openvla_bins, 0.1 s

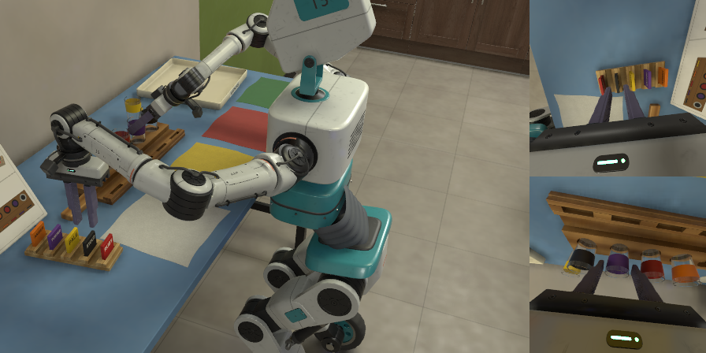R -389 -163 1806, -70 42 58, -35 50 -79, 65. L -418 100 1357, -4 83 56, -98 -15 15, 28. Base. Camera 961, 4 -83 -55

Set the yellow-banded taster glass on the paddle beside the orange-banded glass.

130 122 125 128 126 127 129 128 128 128 128 128 128 56 128 128 128
